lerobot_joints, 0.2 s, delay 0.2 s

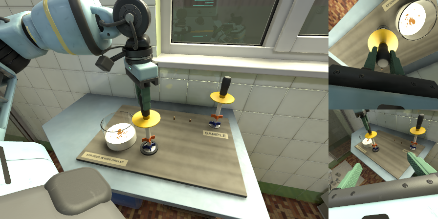R joints 90 25 -17 129 -93 85 2, 434 -57 288, 22 89 -39, 98 -22 5, 110. L joints -8 117 63 114 -64 97 -151, 434 328 216, 1 -1 -100, 33 94 -1, 29. Torso joints 294. Base. Camera 215 58 432, 62 54 -58, 66 -75 0
{"right_j1.pos": 89.5, "right_j2.pos": 24.7, "right_j3.pos": -17.2, "right_j4.pos": 129.1, "right_j5.pos": -93.1, "right_j6.pos": 85.4, "right_j7.pos": 1.9, "right_grip.pos": 100, "left_j1.pos": -7.5, "left_j2.pos": 117.1, "left_j3.pos": 63.4, "left_j4.pos": 114.1, "left_j5.pos": -64.2, "left_j6.pos": 96.8, "left_j7.pos": -151.3, "left_grip.pos": 26, "t1.pos": 294.2, "forward.pos": 0.0, "left.pos": 0.0, "turn_left.pos": 0.0}

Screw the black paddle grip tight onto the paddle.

{"right_j1.pos": 89.5, "right_j2.pos": 24.7, "right_j3.pos": -17.2, "right_j4.pos": 129.1, "right_j5.pos": -93.1, "right_j6.pos": 85.4, "right_j7.pos": 1.9, "right_grip.pos": 100, "left_j1.pos": -7.6, "left_j2.pos": 117.0, "left_j3.pos": 63.4, "left_j4.pos": 114.3, "left_j5.pos": -64.3, "left_j6.pos": 96.7, "left_j7.pos": -151.3, "left_grip.pos": 40, "t1.pos": 294.3, "forward.pos": 0.0, "left.pos": -0.2, "turn_left.pos": 0.0}
